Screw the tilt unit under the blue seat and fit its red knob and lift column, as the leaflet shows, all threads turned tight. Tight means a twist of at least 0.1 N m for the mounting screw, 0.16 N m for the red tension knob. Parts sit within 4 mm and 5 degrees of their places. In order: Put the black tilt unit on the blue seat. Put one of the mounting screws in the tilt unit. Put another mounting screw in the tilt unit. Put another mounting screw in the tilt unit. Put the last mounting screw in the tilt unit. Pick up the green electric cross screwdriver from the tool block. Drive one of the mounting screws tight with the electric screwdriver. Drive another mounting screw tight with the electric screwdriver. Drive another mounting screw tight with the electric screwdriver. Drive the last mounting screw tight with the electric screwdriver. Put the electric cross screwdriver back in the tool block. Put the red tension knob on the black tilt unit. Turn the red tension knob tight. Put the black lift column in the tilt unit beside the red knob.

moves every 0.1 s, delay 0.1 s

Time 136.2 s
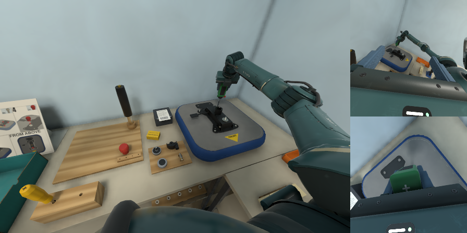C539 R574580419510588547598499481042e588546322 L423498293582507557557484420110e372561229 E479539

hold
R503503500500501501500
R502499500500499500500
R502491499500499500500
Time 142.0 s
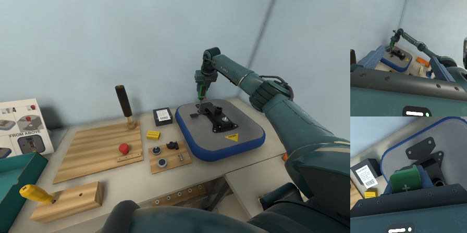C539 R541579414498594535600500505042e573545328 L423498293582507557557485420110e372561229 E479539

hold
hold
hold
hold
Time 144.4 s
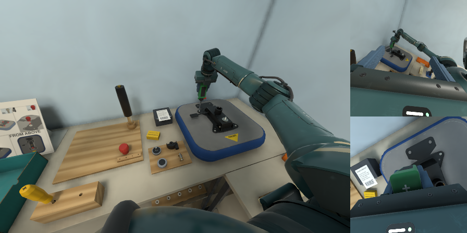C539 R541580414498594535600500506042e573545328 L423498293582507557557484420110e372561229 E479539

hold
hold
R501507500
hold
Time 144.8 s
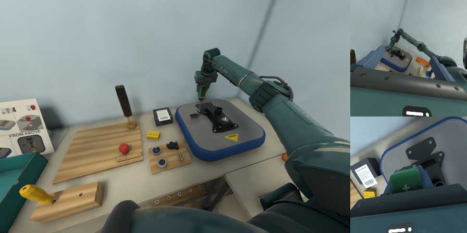C539 R541580414498594535600500507042e573545328 L423498293582507557557484420110e372561229 E479539

hold
hold
hold
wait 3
R501503500499500500500
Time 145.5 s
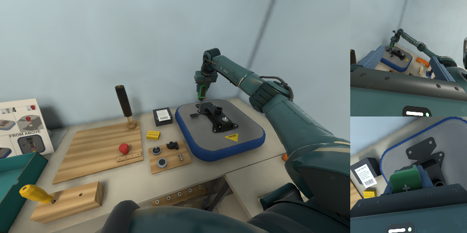C539 R541580414498594535600500507042e573545328 L423498293582507557557484420110e372561229 E479539

R501499500499498500500
R501491500
R496482498500498500500
R473477488503493500500
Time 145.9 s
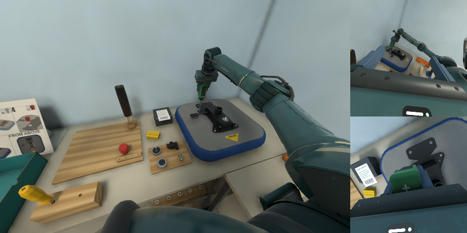C539 R541578414497594534600500509042e573545327 L423498293582507557557484420110e371561229 E479539

R448483478506487501500
R443488472507485501500
R450490468507485502500
R461492461506486503500
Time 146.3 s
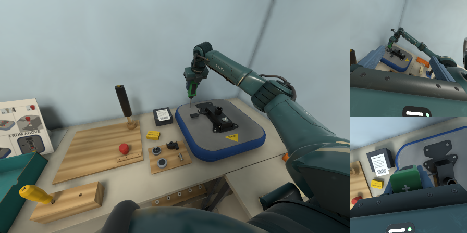C539 R521571404489590542596499527042e574545327 L423498293582507557557484420110e372561229 E479539

R470495454505488503500
R478497449505488503500
R485499446505489503500
R490499446504490503500
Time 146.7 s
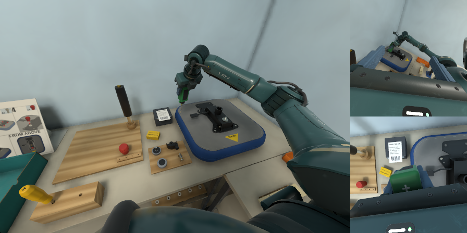C539 R509570384478586546590499545042e582548324 L423498293582507557557484420110e372561229 E479539

R492499449504490503500
R495500461503492502500
R497500474501495502500
R498499487500498501500
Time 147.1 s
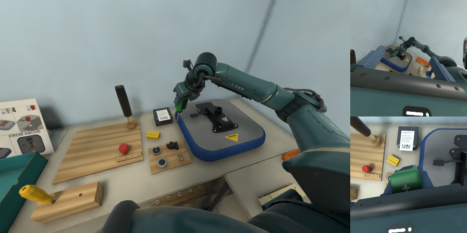C539 R506570365469582548583499556042e591550320 L423498293582507557557484420110e371561229 E479539

R499499496
hold
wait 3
B500502500
B501507500
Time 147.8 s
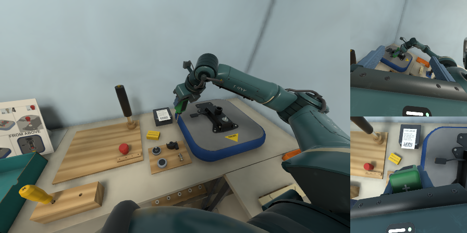C539 R506570363468582547583500556042e592550319 L423498293582507557557484420110e371561229 E479539

B502514500
B503521500
B504527500
B505531500
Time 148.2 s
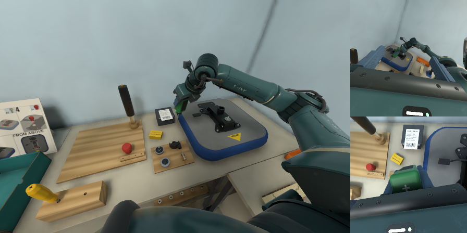C539 R506570363468582547583500556042e592550319 L423498293582507557558484420110e371561229 E479539

B505533500
B505532500
B504530500
B504526500
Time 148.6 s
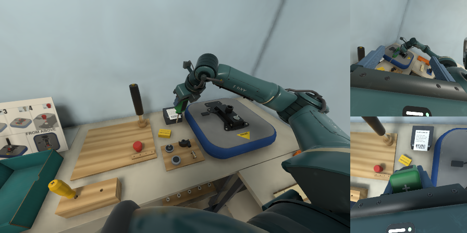C539 R506570363468582547583500556042e593550319 L423498293582507557557484420110e372561229 E479539

B503521500
B502514500
B501507500
hold
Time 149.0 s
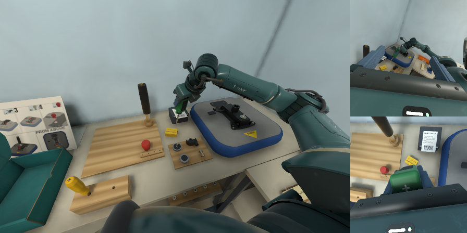C539 R506570363468582547583500556042e593550319 L423498293582507557557484420110e372561229 E479539

hold
hold
hold
R494500493499496500500
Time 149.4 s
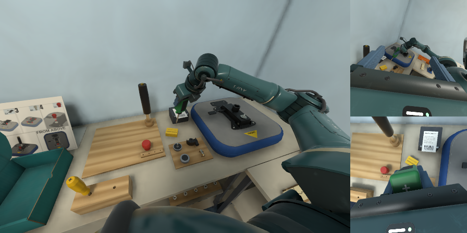C539 R506570363468582547583500556042e592550319 L423498293582507557557484420110e371561229 E479539

R486502485499492499500
R475504473498486498500
R465505463497480497500
R461506458496476496500
